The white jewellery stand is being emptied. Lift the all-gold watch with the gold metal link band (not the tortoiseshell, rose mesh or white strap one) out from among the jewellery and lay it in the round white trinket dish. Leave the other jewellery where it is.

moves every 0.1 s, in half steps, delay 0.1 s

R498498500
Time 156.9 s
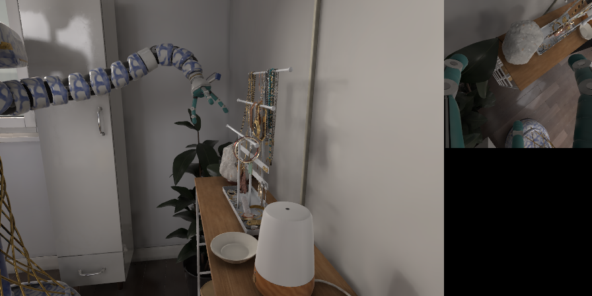C513 R487531528538580453423499436142t500418647i571541647m429541647e398491548

hold
R498498500
Re500500500
Re500496500
hold
Re500490498
hold
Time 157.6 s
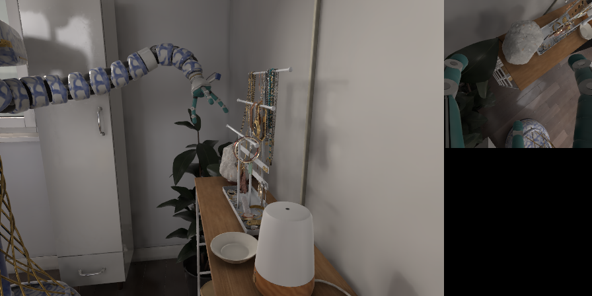C513 R487531528538580453423499436142t500418647i571541647m429541647e397490548

R498500500e500488498
Re496488499
Re498484498
hold
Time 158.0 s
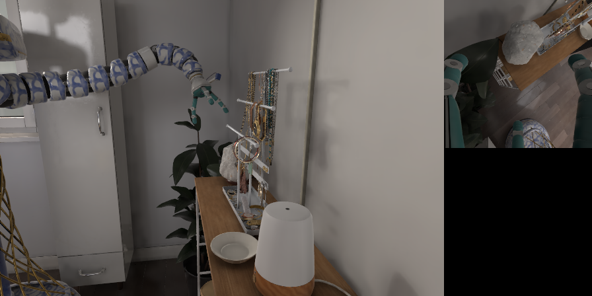C513 R488531528538580453424499436142t500418647i571541647m429541647e397489548

Re501488496
Re498484498
Re499476496
Re496474497
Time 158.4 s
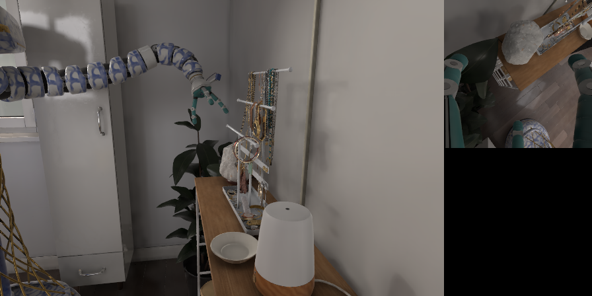C513 R488531527538580453423499436142t500418647i571541647m429541647e397487547

Re499474496
Re499474496
Re499474496
Re499474496
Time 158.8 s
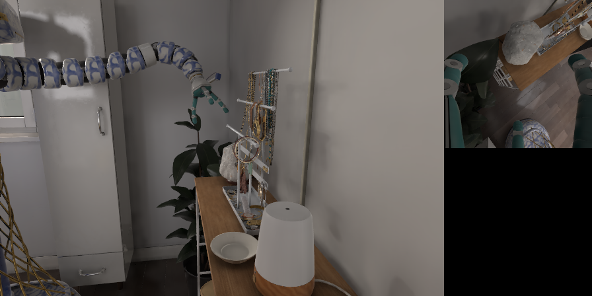C513 R488531528538580453423499436142t500418647i571541647m429541647e396482547

Re498474498
Re501474496
hold
R498494502e500480498
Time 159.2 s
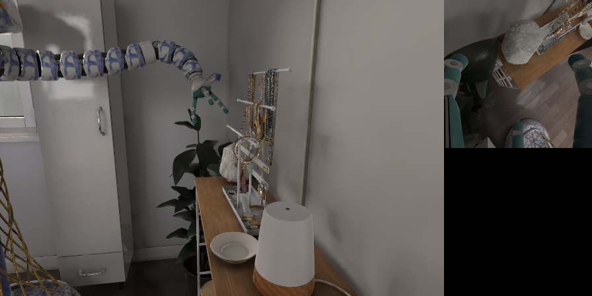C513 R487531527538580453423498436142t500418647i571541647m429541647e396477546

Re500480498
hold
hold
hold
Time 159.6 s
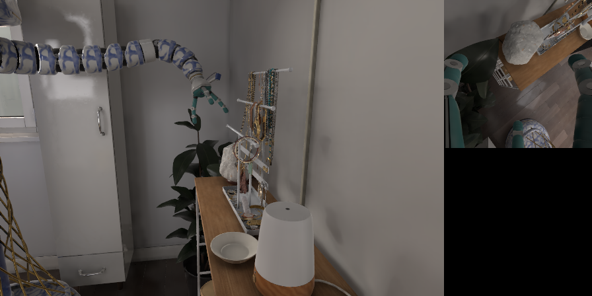C513 R488531528538580453423499436142t500418647i571541647m429541647e396475546

Re502488498
hold
Re502492500
hold
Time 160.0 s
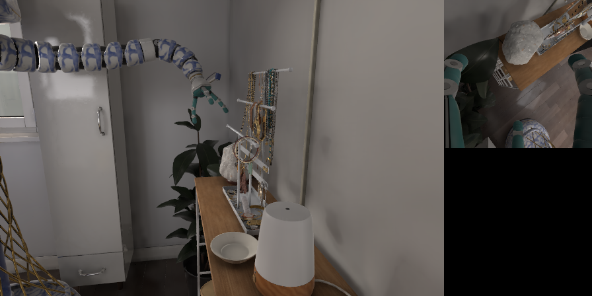C513 R487531528538580453423499436142t500418647i571541647m429541647e396474546

hold
hold
R494508477499492504500t500511500i491495500m509495500
R490518458499486506500t500512500i490494500m510494500e489528468
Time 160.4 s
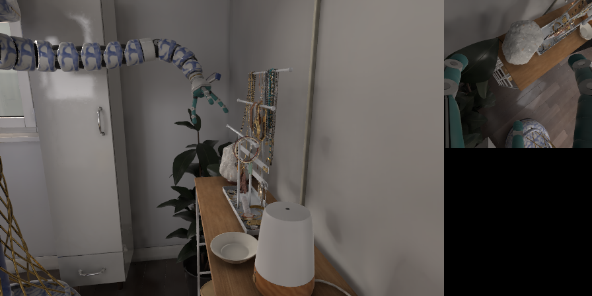C513 R487531527538580454424498435142t500420647i569540647m431540647e395474545

R489518454499486506500t500511500i491495500m510495500e488532464
R493512467499488504500t500507499i491495499m509495499e490522472
R495506481500492502500t500506500i491495500m509495500
R496504485500494502500t500505500i491495500m509494500
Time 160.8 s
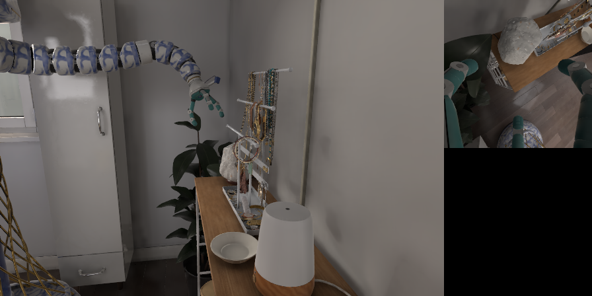C513 R486534521539581456429496430114t500434647i556532647m445532647e393477540

R496504489t500506500i490494500m510494500
R496504487498496502500t500507500i490494500m510494500
R494504485498496502500t500508500i490494500m510494500
R495504483t500508500i490494500m510494500
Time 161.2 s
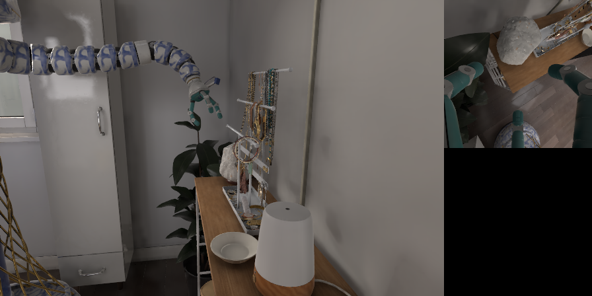C513 R486535519539581456431495428091t500442647i545526647m456525647e393477539

R497502479500498502500t500508500i490494500m510494500e503518480
R497502481500498502500t500508500i490494500m511494500e506540473
R496504485500496502500t500508500i489494500m511494500e508556465
R495506491500494502500t500511500i489494500m511494500e508560461
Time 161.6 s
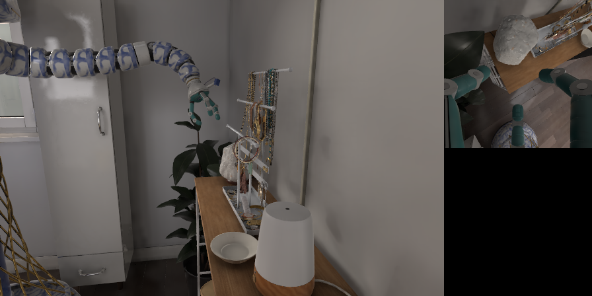C513 R486536516539581457432494427067t500452647i533519647m468519647e393482535

R493508491499494504500t500512500i489494500m510494500e510554459
R496506489500494502500t500512500i495497500m505497500e512546459
R496508487500494502500t500512500i496497500m504498500e512540459
R496506485498494502500t500510500e511540455
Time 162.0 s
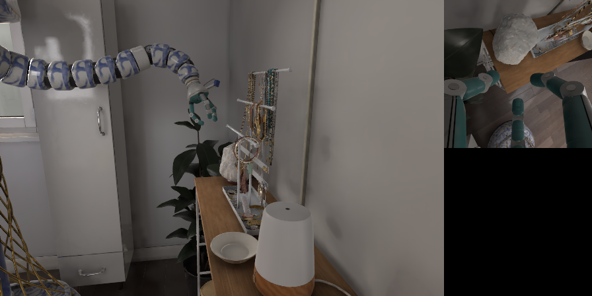C513 R485537514539582458435493425044t500466647i524514647m476514647e394490528

R497508479497492504500t500506498i489494496m510494496e519544442
R494512475497488506500t500505500i499500500m501499500e522548426
R493514470497486506500t500507498i491495497m508495497e521544418
R491516468497486506500t500499501i504502502m496502502e519538420
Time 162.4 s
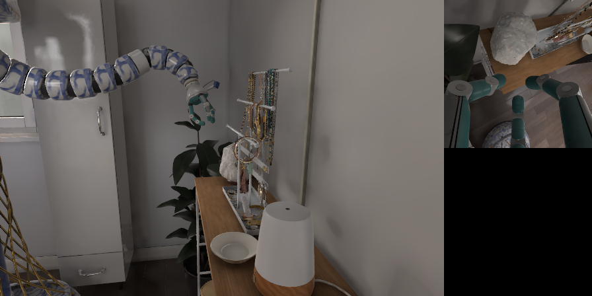C513 R485539511540582459438491422031t500473646i519511646m481511646e396495521

R491516468497486508500t500500501e518532424
R493516470497486506500i505503501e517528430
R493516468497486508500t500501500e513524431
R493514468497486506500i501501500m499501500e512520435
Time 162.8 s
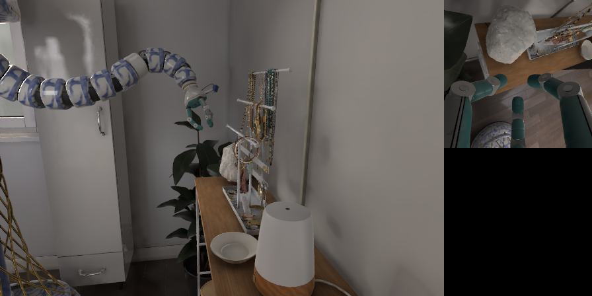C513 R484541506541582460445487417034t500474647i521512647m479512647e399501508

R492518458497480508500e515520419
R490524446494470509500e515526391
R487534429490462513500e508530370
R485540417488456514500e504534357
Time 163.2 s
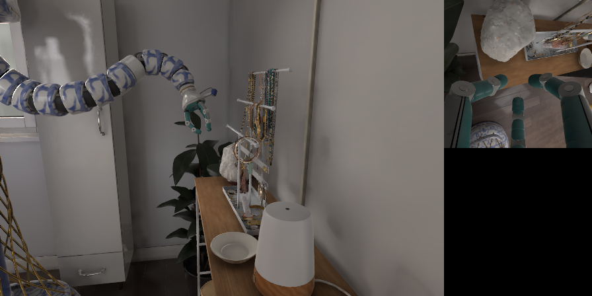C513 R483545498543583464460481410035t500475646i522513647m478513647e401507489

R484542408487450516500
R483546404485446518500
R484546398483440518500
R486548395481436517500
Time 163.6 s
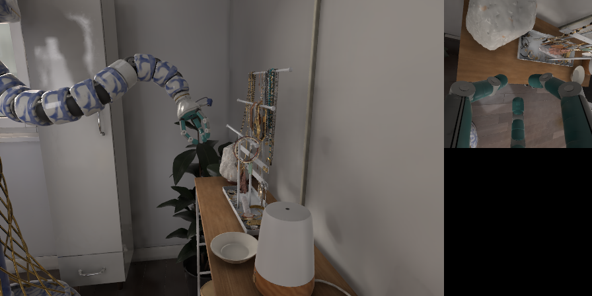C513 R481552485545584468485472405035t500475646i522513647m478513647e400510471

R490548385479432515500
R495546380477428515500
R500544374478426513500
R505540377478428511500
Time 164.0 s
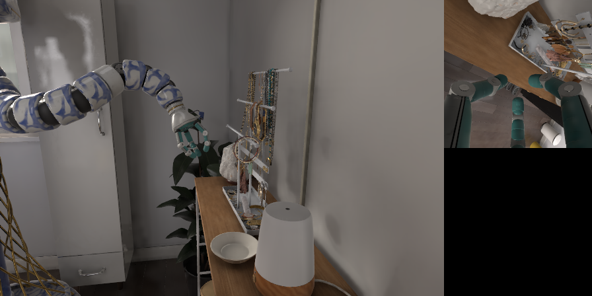C513 R480560466548584476524461411035t500475646i522513647m478513647e396515447

R509536378477430506500
R515532377477428504500
R520530372475428502500
R525530368476426500500
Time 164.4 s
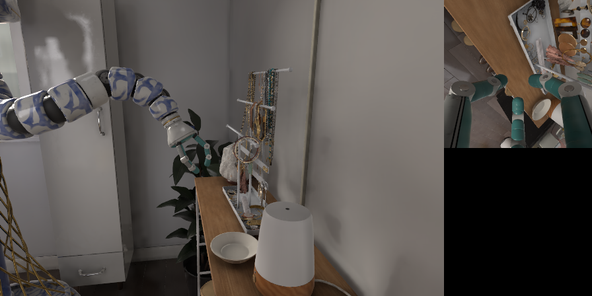C513 R482567444552584486561452437035t500475646i522513647m478513647e388520424

R533530368474426498500
R538530372474430496500
R545528382475432492500
R558528392478438488500
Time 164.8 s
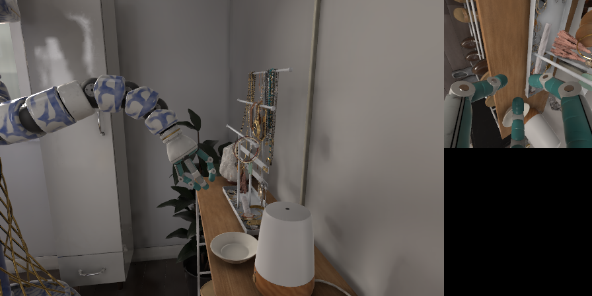C513 R489573424556583497579445473035t500475646i522513647m478513647e385524412

R572528404480442487500
R583524420482450483500
R586524441487458482500
R581520462491468482500e565532510
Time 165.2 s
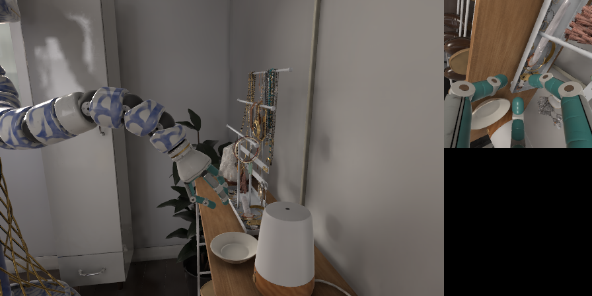C513 R500577411560579507580440500035t500475646i522513647m478513647e390529410

R569514474492476485500
R553508484494484489500
R530504493495490493500
hold
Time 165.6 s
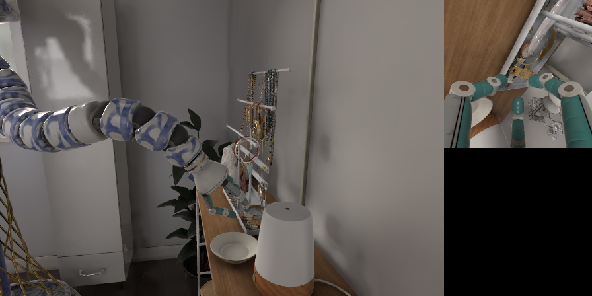C513 R512580407565575513574434514035t500475646i522513647m478513647e401532412

R502498502
R500498502
hold
Rt500506500i498499500m502499500
Rt500512500
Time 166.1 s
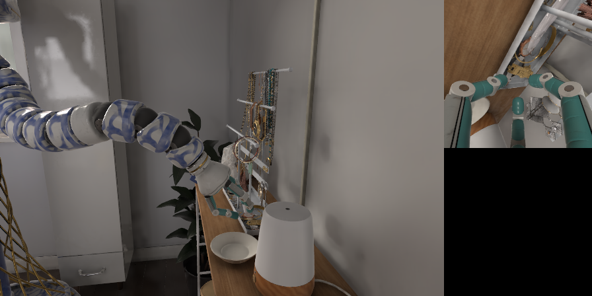C513 R512580407565575513573433515035t500475646i522513647m478513647e401532412

Rt500519492
Rt500523487i499499500m501499500
Rt500522485
Rt500519484
